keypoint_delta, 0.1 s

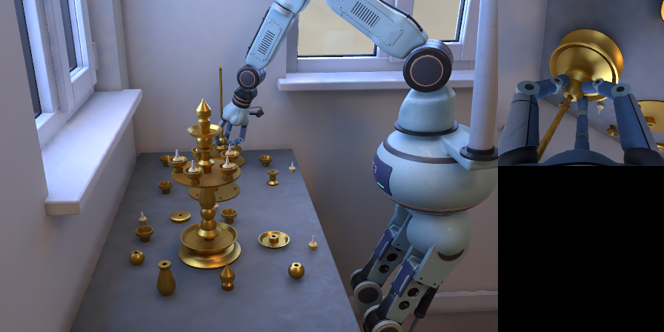R -79 571 1554, -34 92 19, 0 20 -98, 26, tips 0 -29 146, 9 5 140, -19 15 145. Base. Camera 648, 0 39 92, 100 1 0

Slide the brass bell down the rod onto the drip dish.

R501499499500499506500501494t500497500i504502501m496502500 B500500500
